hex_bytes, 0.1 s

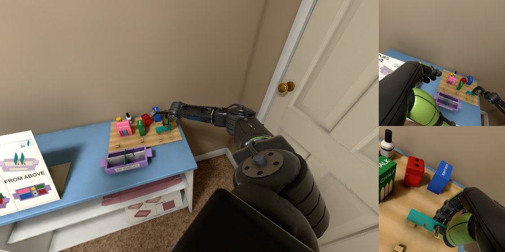R -135 598 652, -18 98 1, -27 -6 96, 0, tips 15 38 124, 24 52 125, 6 52 125, -10 40 63, -21 39 56. L -374 42 120, 59 62 52, 72 -11 -69, 96, tips 15 12 123, 21 -106 124, 4 -106 125, -13 -107 122, -28 -104 102. Base. Head -50 43. Camera 1418, 0 68 73, 100 0 0

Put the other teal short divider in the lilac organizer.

8707A67997DD7F58C3FED800800800800800800800800800800800800800800800800800800800800800000800800800800800800800800800800800800800800800800800800800800
